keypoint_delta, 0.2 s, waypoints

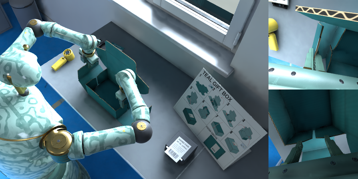R -44 1157 723, 0 100 0, 69 0 72, 62. L -267 1125 951, -14 98 11, 70 18 -69, 2. Base. Camera 1261, 0 82 57, 100 0 0

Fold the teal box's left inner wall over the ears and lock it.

R500506499497500496503500503 L522487477490497511497497505 B500500500
